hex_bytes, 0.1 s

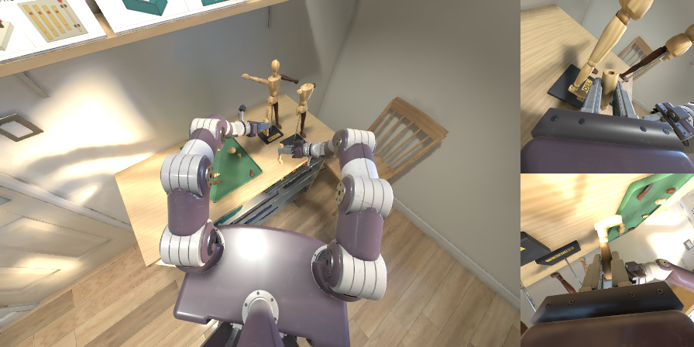R 109 692 560, -83 43 36, -53 -37 -77, 19. L 27 641 682, 75 37 54, 66 -43 -62, 24. Base. Camera 801, 0 86 52, 100 0 0

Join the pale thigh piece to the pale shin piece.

800800800800800800FFF8069358466CC7B18B2FFF800800800
